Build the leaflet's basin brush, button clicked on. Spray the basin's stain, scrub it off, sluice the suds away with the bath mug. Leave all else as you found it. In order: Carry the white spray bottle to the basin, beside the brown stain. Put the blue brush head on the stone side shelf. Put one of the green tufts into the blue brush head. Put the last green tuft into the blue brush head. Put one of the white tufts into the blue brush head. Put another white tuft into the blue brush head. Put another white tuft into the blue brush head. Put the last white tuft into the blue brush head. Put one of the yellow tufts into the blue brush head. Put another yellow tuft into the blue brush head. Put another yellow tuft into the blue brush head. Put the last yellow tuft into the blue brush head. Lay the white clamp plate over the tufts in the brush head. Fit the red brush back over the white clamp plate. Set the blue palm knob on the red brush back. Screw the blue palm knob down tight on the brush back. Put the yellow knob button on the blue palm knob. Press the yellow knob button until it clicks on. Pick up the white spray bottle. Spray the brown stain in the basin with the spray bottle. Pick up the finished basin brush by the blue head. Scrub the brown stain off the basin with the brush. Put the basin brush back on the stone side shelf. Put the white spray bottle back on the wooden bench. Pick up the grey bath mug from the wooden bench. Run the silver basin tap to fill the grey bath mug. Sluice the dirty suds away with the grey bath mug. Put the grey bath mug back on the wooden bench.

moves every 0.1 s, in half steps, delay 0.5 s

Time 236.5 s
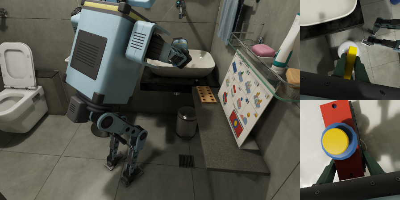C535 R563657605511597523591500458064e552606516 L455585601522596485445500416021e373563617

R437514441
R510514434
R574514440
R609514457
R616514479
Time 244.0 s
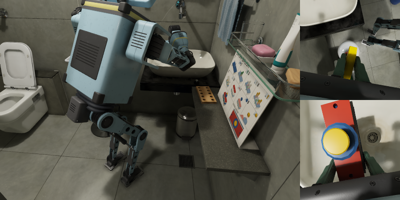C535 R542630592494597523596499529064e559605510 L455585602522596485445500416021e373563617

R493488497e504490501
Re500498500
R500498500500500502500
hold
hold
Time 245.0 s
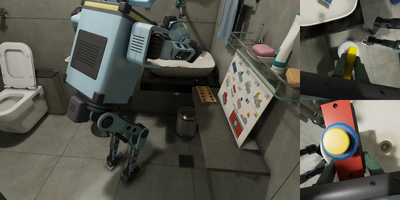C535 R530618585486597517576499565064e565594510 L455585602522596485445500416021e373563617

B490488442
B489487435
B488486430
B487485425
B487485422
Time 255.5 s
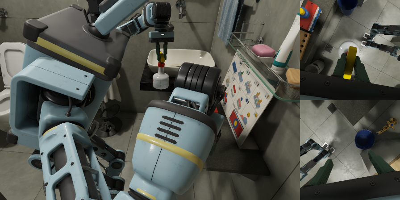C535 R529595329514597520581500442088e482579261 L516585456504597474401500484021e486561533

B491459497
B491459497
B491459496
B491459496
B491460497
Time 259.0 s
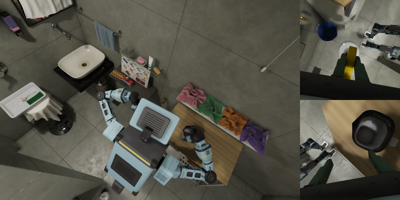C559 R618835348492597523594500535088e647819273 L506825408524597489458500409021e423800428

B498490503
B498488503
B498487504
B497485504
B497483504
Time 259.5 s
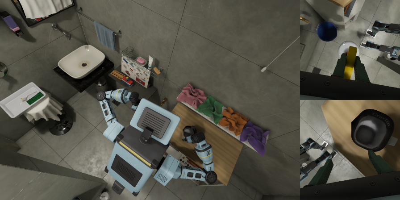C559 R619835347492597523594500535088e648819272 L507825407524597489459500409021e424800426

B497480505
B496479506
B496477506
B496475506
B496474507
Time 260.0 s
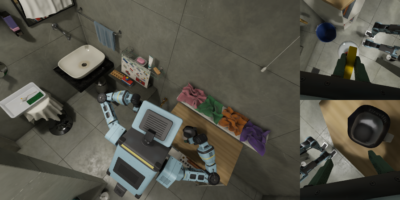C559 R624835344491597523593500536088e654819269 L511825402524597489460500408021e428800420

B495472507
B495471507
B495469508
B494468509
B494467509
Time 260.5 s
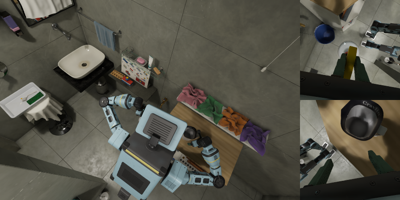C559 R632835338491597523592500538088e664819264 L518825394524597490462500408021e435800409

B494466509
B494464509
B494463509
B494462510
B494461510
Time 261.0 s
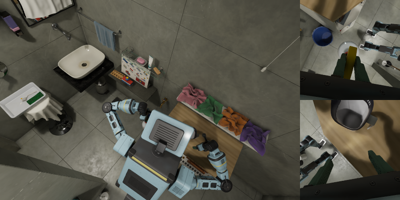C559 R643835330490597522591500541088e678819257 L527825383524597491465500406021e444800395

B493461510
B493461510
B493460511
B493459511
B494460510
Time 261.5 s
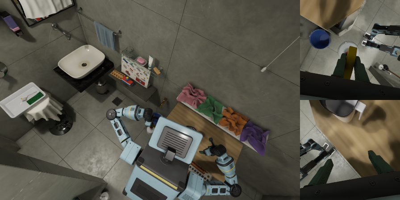C559 R657835322489597522590500544088e694819249 L539825370525597492468500405021e456800379

B494459510
B493459511
B493459511
B493459511
B493459510
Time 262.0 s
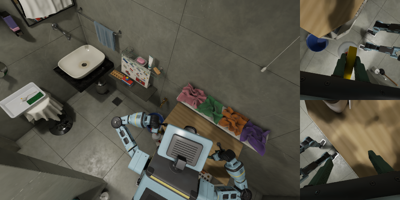C559 R672835313488597521588500548088e712819242 L553825356525597493472500404021e469800362

B493460510
B493461510
B494461511
B494462510
B494462510
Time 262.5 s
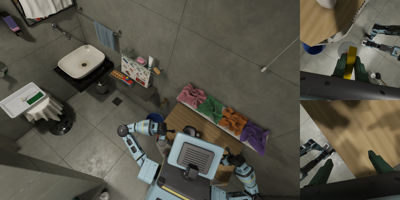C559 R688835304488597521586500551088e731819235 L567825343525597494476500403021e483800345

B494463509
B494464509
B494466509
B494467509
B494469508
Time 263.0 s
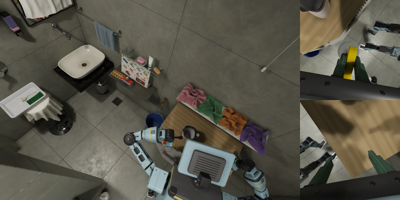C559 R703835297487597520584500554088e749819229 L581825331525597495479500402021e497800330

B495469508
B495471508
B495473507
B496474507
B496475506
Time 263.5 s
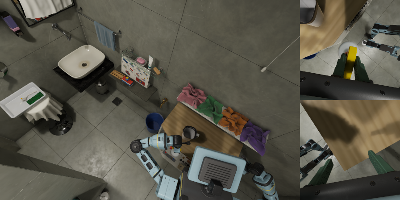C559 R717835290486597520582500557088e765819224 L594825320526597495483500402021e509800317

B496477506
B496480505
B497482505
B497483504
B498485504
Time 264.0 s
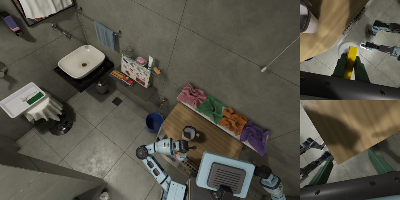C559 R729835286486597520580500559088e778819221 L604825312526597496485500401021e520800307

B498487503
B498489503
B498491503
B499493502
B499495501
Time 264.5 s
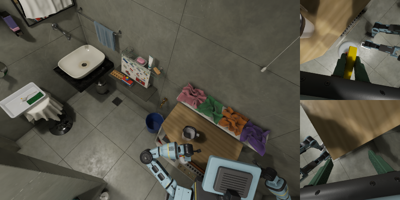C559 R737835283485597519579500561088e787819219 L612825307526597497487500401021e527800301

hold
hold
hold
hold
hold
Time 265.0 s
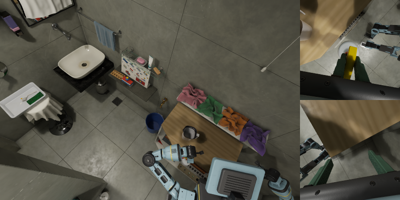C559 R741835281485597519579500562088e791819218 L616825304526597497488500401021e530800298

L533504496500504500500
L568510491500508500500
L592514487500512500500
L602514487500512500500
L607516486500512500500e603490558
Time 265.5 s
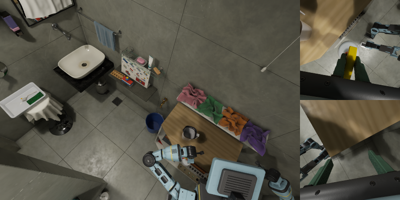C559 R741835281485597519579500562088e791819218 L616825304526597497488500401021e530800297

L607516486500512500500e606488548
L607514486499514498500
L607514486500514497500
L605516487502512499500
L605516487500512500500
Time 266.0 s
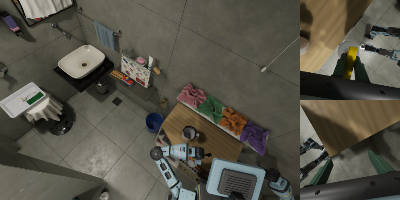C559 R741835281485597519579500562088e791819218 L636828301525597495480500402021e553799313

L605516487500514500500e606498507
L605514487500514497500e602498499
L606514488502512499500e605502492
L608516487500512500500e604500485
L608514487500514500500
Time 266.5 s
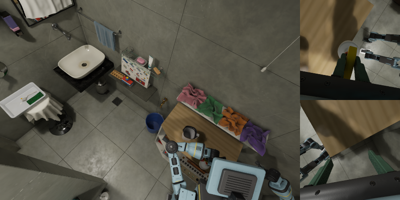C559 R741835281485597519579500562088e791819218 L665833297524597492468500405021e583799321

L604514488500512497500
L601516488500512497500
L592520490500512500500
L562532494500508500500
L529542497
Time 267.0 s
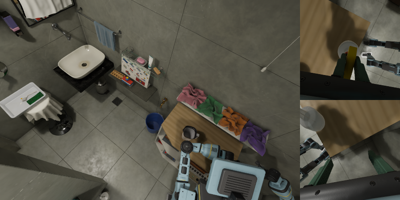C559 R741835281485597519579500562088e791819218 L694837293522597488456499410021e611799318

L505528503
L500508503
hold
hold
L498500501
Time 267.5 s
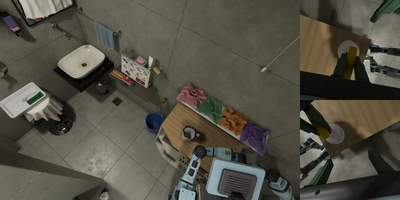C559 R741835281485597519579500562088e791819218 L716844290521597486448499415021e629804311

L498506501e494496502
L498510501
L500510500
L500510500
L499510498
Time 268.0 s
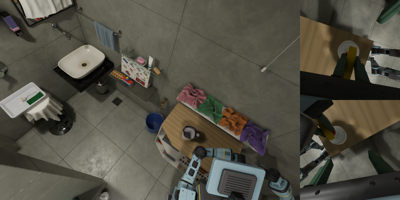C559 R741835281485597519579500562088e791819218 L717847291522597486448500414021e629805311

L500498500
hold
hold
hold
hold
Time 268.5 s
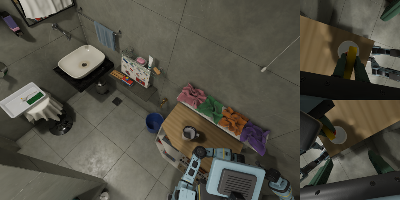C559 R741835281485597519579500562088e791819218 L716849291522597487448500414021e629805311

hold
L500500500500500500531
hold
hold
hold
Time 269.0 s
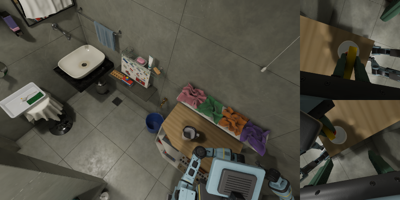C559 R741835281485597519579500562088e791819218 L716849291522597486448500414021e629805311

hold
hold
L496488501
L489456506
L477434516500500497486
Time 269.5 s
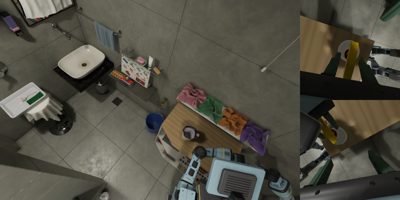C559 R741835281485597519579500562088e791819218 L716849291522597486448500414052e629805311

L454438532499498493500
L433456544498496491500e417488534
L418480554497496487500e397506538
L413494558496496485500e386520534
L411502559496494485500
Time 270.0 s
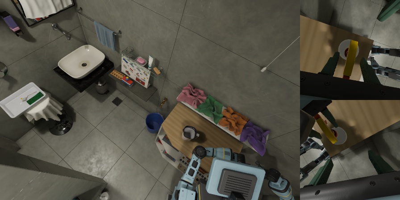C559 R741835281485597519579500562088e791819218 L715843292522597486448500414052e627801312

L411502559496494485500
L414502559497496484500
L414502559497496484500
L413502558496494485500e390524489
L411502559496494485500
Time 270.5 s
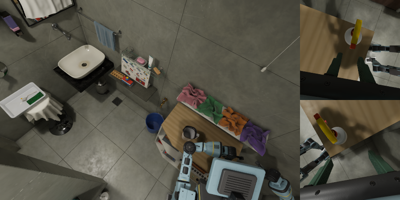C559 R741835281485597519579500562088e791819218 L695835305533593485452504413038e599804321

L411500559497496484500
L413500558497496484500
L411500559496494485500
L413502561496494485500e421516463
L413502561497494484500e429508463
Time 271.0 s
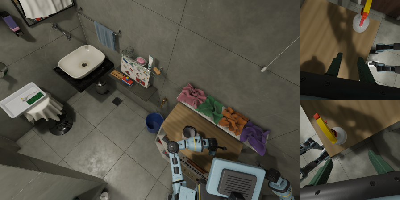C559 R741835281485597519579500562088e791819218 L671835321548587485457508410038e569812319

L413500561497494484500
L411498559497496484500
L411500559496496485500
L413502558496494485500
L419500555497494484500
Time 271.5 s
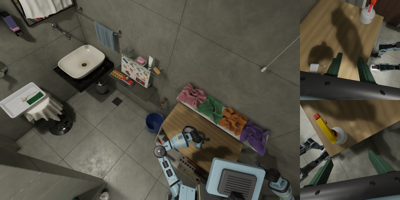C559 R741835281485597519579500562088e791819218 L647835337561578485463511408038e547817310

L430500547497496487500e483502485
L449500536498496491500e489494493
L475500517e496496498
hold
hold
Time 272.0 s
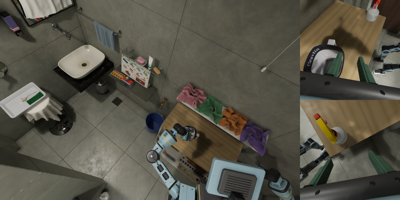C559 R741835281485597519579500562088e791819218 L623835353572568486469514406038e537820302

hold
hold
L512524498
L525546495
L532562495
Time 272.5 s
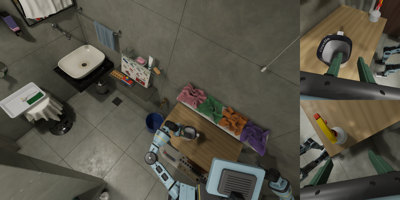C559 R741835281485597519579500562088e791819218 L614835359576563487472514405038e535819301

L535562495500498500500
L536554494
L533542494
L535534495
L536532494
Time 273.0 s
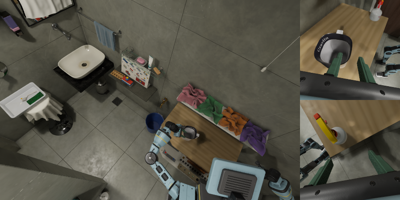C559 R741835281485597519579500562088e791819218 L618841358576563487472514405038e536823301

L536530494e513508507
L533528494
L519514498
L506506498
hold
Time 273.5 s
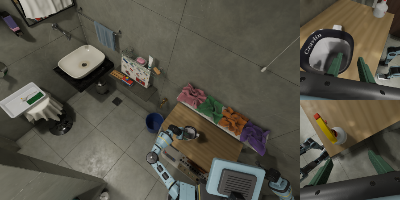C559 R741835281485597519579500562088e791819218 L627854357576563488473514405038e540828303

L500500500500500500462
hold
L500500500
hold
hold
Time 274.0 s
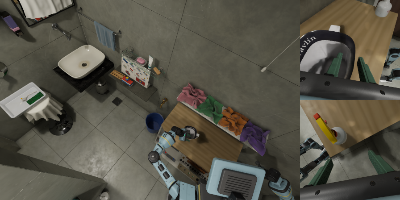C559 R741835281485597519579500562088e791819218 L633858356576564488473514405038e541829304

hold
hold
hold
R474486519e493490536 L505478491
R448474537e484474572 L514452479
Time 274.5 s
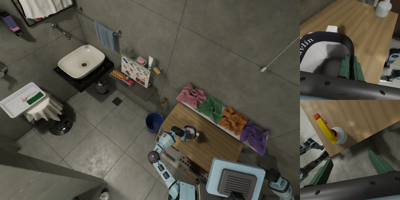C559 R741835281485597519579500562088e791819218 L633858356576564488473515405006e541829304

R431464551e477456589 L524438465
R424460556e467448593 L532434451
R420458557e461442591 L537430441
R420460557500500500500e454446586 L537434444
R420460557e449442577 L533442452
R420460557e444450574 L525454461
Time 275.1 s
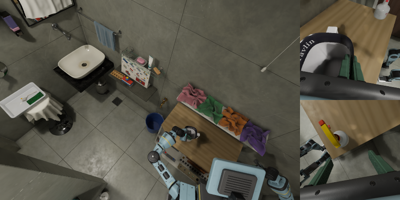C559 R734831286485597519579500562088e788814231 L635852353576564488473514405005e541826304

R421462559e435458573 L514476479
R420462557 L505492493500500500500
R419458558
R420462557
R421460559502500499500
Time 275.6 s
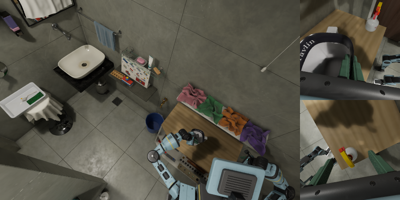C559 R712820302485597519579500562088e775799254 L644835339576564488473514405005e540820305

R424460556
R431464551
R445472540
R468484524
hold
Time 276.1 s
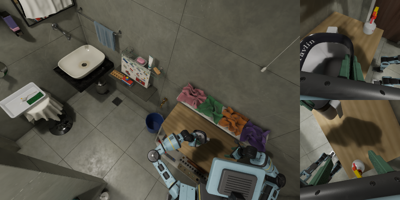C559 R691810318485597519579501562088e753789271 L645833337576564488473514405005e540820305

hold
hold
hold
B500501500
B501504501
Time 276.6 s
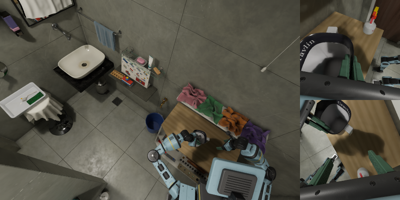C559 R677802328485597519579500562088e739784277 L645833337576564488473514405005e540820305

B501507501
B501510502
B502513502
B503516503
B503518503
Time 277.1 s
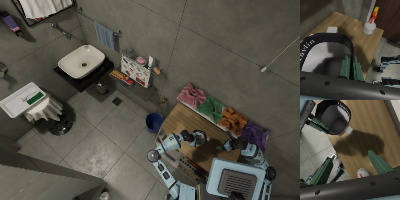C559 R677802329485597519579500562088e738784277 L645833337576564488473514405005e540820305

B503520504
B503523505
B503525505
B504528505
B504530505
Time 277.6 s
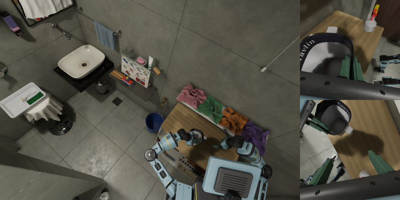C559 R669802332485597519578500563088e731784281 L637833341576564488474514404005e532820307

B505531506
B505533506
B505535506
B505536507
B505537507
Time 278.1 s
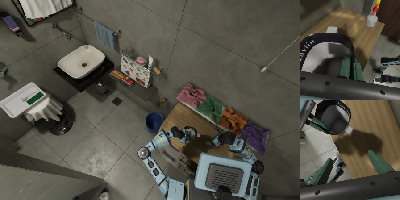C559 R653802338484597519577500564088e717784288 L621833346576564490476514404005e517820311

B505538507
R500500500 B506539507
B506539508
B506540508
B505540507
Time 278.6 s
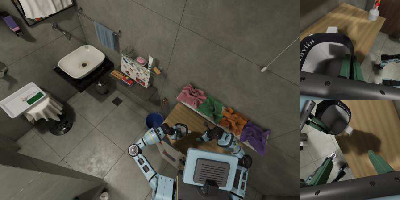C559 R632802346484597518575500566088e697784298 L600833354577564492478514403005e497820316

B506540507
B506540507
L500500500 B506539508
B505539507
B505538507
